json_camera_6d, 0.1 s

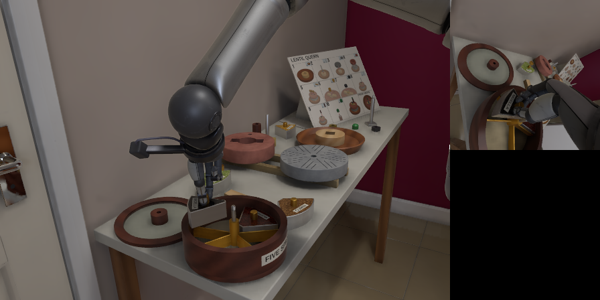R -36 78 641, 5 93 36, 8 -36 93, 6, tips 13 29 105, 21 47 105, 5 49 105, -8 35 48. Base. Camera 418, -5 -93 -36
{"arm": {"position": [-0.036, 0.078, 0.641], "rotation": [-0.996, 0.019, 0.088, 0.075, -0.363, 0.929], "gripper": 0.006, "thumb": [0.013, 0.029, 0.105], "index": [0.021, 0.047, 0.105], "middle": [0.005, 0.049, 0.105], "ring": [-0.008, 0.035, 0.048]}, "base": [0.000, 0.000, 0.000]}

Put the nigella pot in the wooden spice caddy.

{"arm": {"position": [-0.036, 0.081, 0.642], "rotation": [-0.997, 0.013, 0.081, 0.071, -0.359, 0.931], "gripper": 0.000, "thumb": [0.014, 0.037, 0.102], "index": [0.020, 0.044, 0.104], "middle": [0.005, 0.046, 0.104], "ring": [-0.008, 0.035, 0.048]}, "base": [0.000, 0.000, 0.000]}
